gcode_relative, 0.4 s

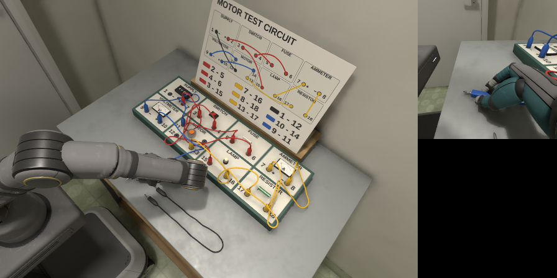R 355 -136 11, -59 33 -74, 49 87 0, 2, tips 14 29 105, 13 52 106, 6 37 62. Base. Camera 219 -493 744, 42 33 -84, 67 -74 4

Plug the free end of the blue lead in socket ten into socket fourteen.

G91 G1 X14.9 Y-5.6 Z47.8 A-3.2 B-5.6 C-6.4 S0.0
M100 (thumb) 0.6 9.3 -4.5
M100 (index) 1.5 -10.2 -4.4
M100 (middle) 0.0 -0.2 -2.0
